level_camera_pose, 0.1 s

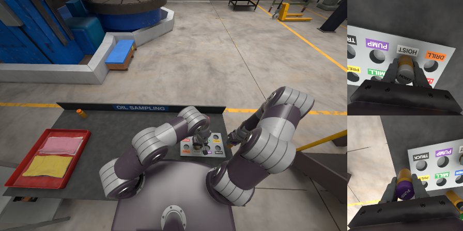R 390 752 292, 1 100 0, -100 1 3, 38. L 171 817 296, 0 100 0, -100 0 2, 38. Base. Camera 875, 0 82 57, 100 0 0
R598688323501600500400501503038 L543704324500600500400500502038 B500500500

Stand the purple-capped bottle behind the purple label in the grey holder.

R598688323501600500400501503033 L543704324500600500400500502054
